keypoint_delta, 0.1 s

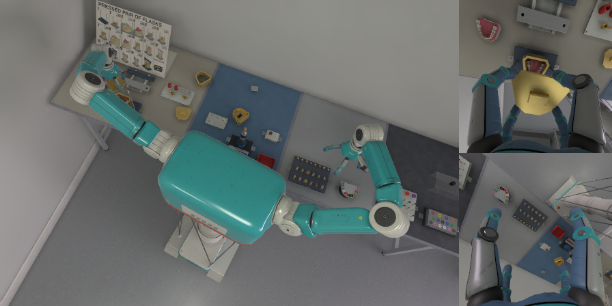R 558 1137 471, 0 100 0, -88 0 47, 126, tips 0 -73 123, 72 0 123, 0 72 123, -72 0 123. L -426 1347 910, 2 100 0, 80 -2 61, 74, tips 0 43 123, 46 0 123, 0 -45 123, -50 0 123. Base. Camera 2419, 9 92 38, 100 -10 0

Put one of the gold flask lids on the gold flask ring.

R500500500i500500500r500500500 L500541499487501494514500508t499487498i470493492m495536489r538493490 B500500500
